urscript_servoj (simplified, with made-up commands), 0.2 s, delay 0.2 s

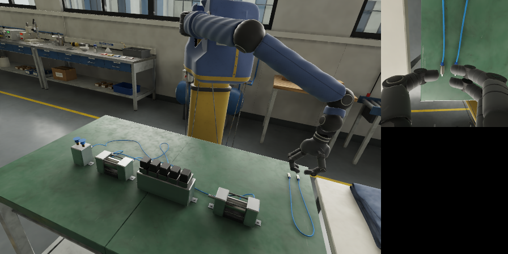R joints 90 -12 -122 61 -68 16 -78, 796 210 898, -6 -11 -99, -44 -89 12, 21, tips 0 -23 158, 15 21 160, -15 21 160. Torso joints 853. Base. Camera 1444 -451 1473, -87 17 -46, 15 99 8
servoj([1.5760, -0.2049, -2.1271, 1.0716, -1.1941, 0.2861, -1.3675])
rq_move(219)
set_thumb([0.000, -0.023, 0.158])
set_index([0.015, 0.021, 0.160])
set_middle([-0.015, 0.021, 0.160])
set_torso([0.853])
set_base([0.000, 0.000, 0.0000])

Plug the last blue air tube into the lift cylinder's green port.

servoj([1.5242, -0.2189, -2.1647, 1.0166, -1.1522, 0.2692, -1.4173])
set_base([0.000, 0.000, -0.0001])
